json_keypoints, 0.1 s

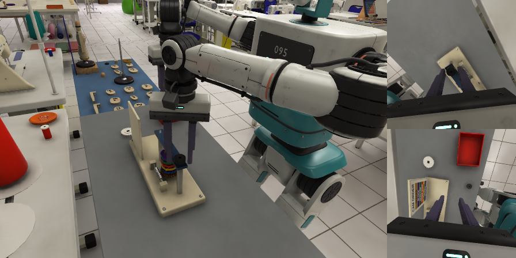R 403 -185 188, 0 1 -100, -100 1 0, 47. L 484 71 147, 0 0 -100, 89 -46 0, 40. Base. Camera 673 502 532, -39 -75 -54, -90 44 4
{"right": {"points": [403.4, -185.5, 307.9, 436.6, -185.1, 187.9, 369.9, -184.5, 188.0]}, "left": {"points": [483.6, 70.6, 267.3, 510.6, 57.3, 147.4, 457.7, 84.8, 147.2]}, "base": [0.0, 0.0, 0.000]}

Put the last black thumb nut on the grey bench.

{"right": {"points": [403.3, -185.5, 308.0, 436.5, -185.1, 187.9, 369.8, -184.5, 188.0]}, "left": {"points": [483.4, 71.2, 267.6, 501.4, 47.1, 147.7, 466.8, 95.5, 147.5]}}
